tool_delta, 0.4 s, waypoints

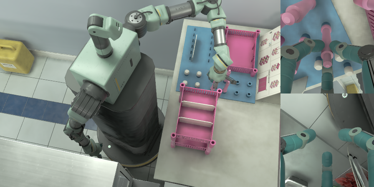R -452 1949 420, 0 100 8, 100 0 -1, 40, tips 0 -28 147, 24 14 147, -24 14 147. L 278 1446 672, 0 100 -1, -20 -1 -98, 11, tips 0 12 145, 11 -6 146, -13 -7 145. Base. Camera 2428, -8 92 39, 100 8 0

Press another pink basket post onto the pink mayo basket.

R499500500499500500501t500500500m500500500 L500500475500500500512t500476485i468518473m532518474 B501499500
